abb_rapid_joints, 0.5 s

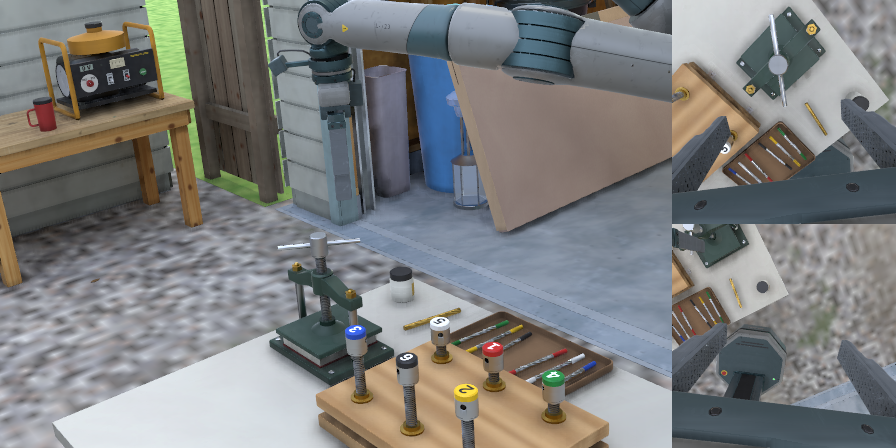R joints 136 9 -130 42 -39 107 -156, 682 -170 1355, 0 0 -100, 0 -100 0, 128. L joints 108 7 -105 44 111 -94 35, 779 97 1099, 0 0 -100, 0 -100 0, 128. Torso joints 683. Camera 771 1541 1580, 2 -93 -36, -100 2 -10
T_ROB_R: MoveAbsJ [136.4,8.8,-129.8,41.8,-39.1,107.1,-155.8], vmax, fine, tool0;
T_ROB_R: g_MoveTo 128.0;
T_ROB_L: MoveAbsJ [108.0,7.5,-104.8,43.7,111.2,-94.3,34.9], vmax, fine, tool0;
T_ROB_L: g_MoveTo 128.0;
Set_torso [683.1];

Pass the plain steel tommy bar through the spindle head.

T_ROB_L: MoveAbsJ [108.0,7.8,-104.8,44.3,111.1,-94.2,35.1], vmax, fine, tool0;
